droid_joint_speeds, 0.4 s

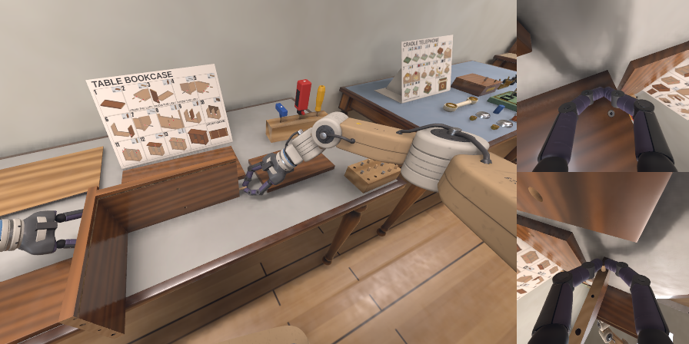R joints 79 24 -87 65 -46 16 -63, 537 -69 28, 17 68 -71, -93 -13 -35, 1, tips 0 -8 145, 0 9 146. L joints 78 71 -94 97 -32 19 -56, 460 307 42, 38 -64 -67, 92 19 34, 0, tips 0 8 144, 0 -4 145. Torso joints 415. Base. Head -12 44. Camera 111 -15 508, 70 -15 -70, -21 -98 0

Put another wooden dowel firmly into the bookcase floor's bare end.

[0.00, -0.01, 0.00, 0.01, 0.00, -0.02, 0.01, 1.00, 0.000, -0.022, 0.015, 0.000, 0.031, 0.023, 0.00, 0.00, 0.00, 0.00, 0.00, 0.00, 0.00, 1.00, 0.000, 0.012, 0.009, 0.000, -0.017, 0.011, 0.000, 0.000, 0.000, 0.000, 0.00, 0.00]
